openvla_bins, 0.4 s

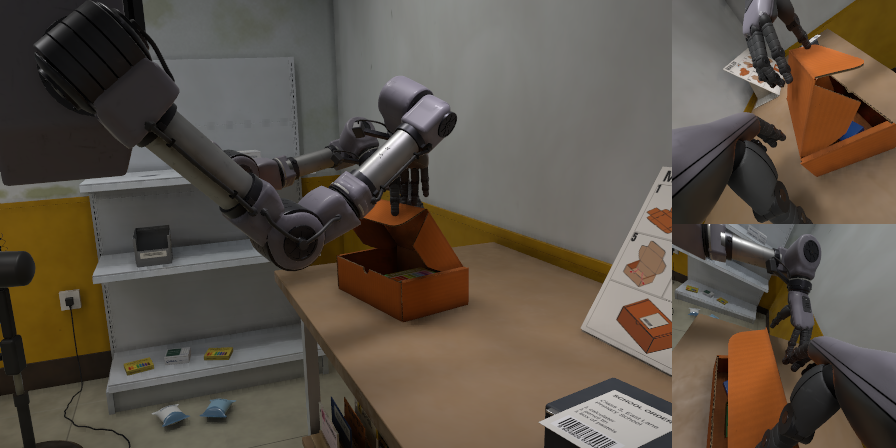R 120 -38 1087, 0 98 20, 18 -20 96, 96, tips 15 -12 123, 26 106 124, 5 106 126, -16 106 122, -39 101 104. L 123 -10 1281, 7 98 17, -65 -8 75, 96, tips 15 12 123, 26 -105 125, 5 -106 125, -16 -106 122, -40 -102 103. Base. Camera 387, -5 -98 -21

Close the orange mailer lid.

108 160 122 161 129 113 255 128 128 128 128 128 128 128 128 128 128 128 128 128 128 128 143 158 98 128 128 128 255 128 128 128 128 128 128 128 128 128 128 128 128 128 128 128 128 128 128
